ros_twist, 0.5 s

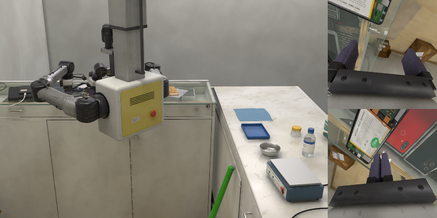R 555 -136 37, 27 23 -93, 1 -97 -24, 2. L 599 3 61, 0 0 -100, -83 56 0, 94. Base. Camera -1476 1177 866, 67 -64 -36, -69 -72 -1

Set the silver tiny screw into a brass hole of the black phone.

right_twist: {linear: {x: -0.005, y: 0.041, z: 0.008}, angular: {x: 0.27, y: -0.60, z: 0.54}}
right_gripper: {position: 0.005}
left_twist: {linear: {x: 0.000, y: 0.000, z: 0.000}, angular: {x: 0.00, y: 0.00, z: 0.00}}
left_gripper: {position: 0.094}
cmd_vel: {linear: {x: 0.000, y: 0.000}, angular: {z: 0.000}}
